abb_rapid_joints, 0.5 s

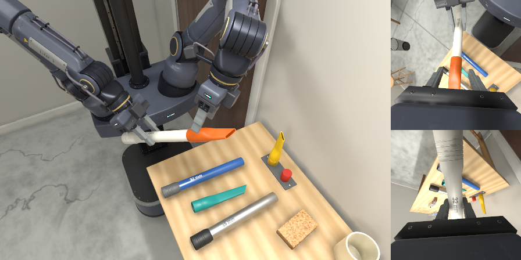R joints -7 3 18 131 -27 18 2, 396 -61 212, 51 39 -77, -65 76 -5, 31. L joints -2 34 35 63 -17 90 65, 503 52 337, -4 -35 -93, -54 80 -28, 62. Torso joints 502. Camera 869 -126 815, -57 24 -78, 43 90 -4
T_ROB_R: MoveAbsJ [-7.1,2.8,18.3,130.7,-27.5,17.6,1.7], vmax, fine, tool0;
T_ROB_R: g_MoveTo 30.9;
T_ROB_L: MoveAbsJ [-1.7,33.8,35.1,63.3,-16.7,89.8,64.9], vmax, fine, tool0;
T_ROB_L: g_MoveTo 61.7;
Set_torso [501.7];

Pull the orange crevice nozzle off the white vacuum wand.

T_ROB_R: MoveAbsJ [-7.1,2.7,18.3,130.7,-27.4,17.6,1.6], vmax, fine, tool0;
T_ROB_R: g_MoveTo 0.0;
T_ROB_L: MoveAbsJ [0.5,35.6,36.5,71.6,-18.2,80.7,65.9], vmax, fine, tool0;
T_ROB_L: g_MoveTo 21.7;
